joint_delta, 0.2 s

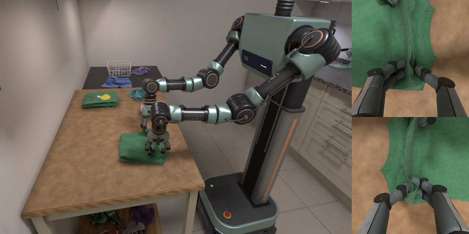R joints 35 -13 59 3 -91 0, 592 -61 35, 1 25 -97, 99 13 5, 0, tips 0 -5 145, 12 9 148, -12 12 145. L joints 35 -11 58 5 -92 -6, 590 88 27, -1 -24 -97, -98 21 -5, 17, tips 0 17 145, 12 -16 146, -12 -16 146. Torso joints 742. Base. Camera 728 799 632, -25 -83 -50, -96 26 5

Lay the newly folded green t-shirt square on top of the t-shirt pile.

Rt500526483i500474486m500483492 L501498503499496501501t500500500i500500500m500498500 B500500500
